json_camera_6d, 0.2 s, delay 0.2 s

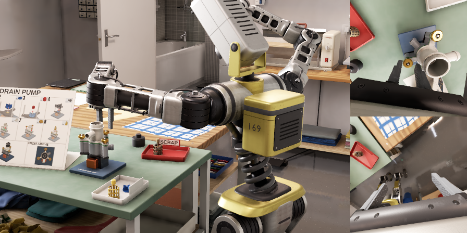R 257 -228 2060, 0 96 27, 74 -18 65, 110. L -255 36 1889, -2 97 24, -80 12 -58, 31. Base. Camera 704, 0 -96 -27
{"right": {"position": [0.257, -0.228, 2.060], "rotation": [-0.675, -0.204, 0.709, 0.737, -0.183, 0.650], "gripper": 0.110}, "left": {"position": [-0.255, 0.036, 1.889], "rotation": [0.597, 0.203, -0.776, -0.802, 0.121, -0.585], "gripper": 0.031}, "base": [0.000, 0.000, 0.000]}

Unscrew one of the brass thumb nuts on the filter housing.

{"right": {"position": [0.257, -0.228, 2.061], "rotation": [-0.675, -0.204, 0.709, 0.738, -0.183, 0.650], "gripper": 0.110}, "left": {"position": [-0.256, 0.052, 1.893], "rotation": [0.229, 0.230, -0.946, -0.973, 0.028, -0.228], "gripper": 0.031}, "base": [0.000, 0.000, 0.000]}
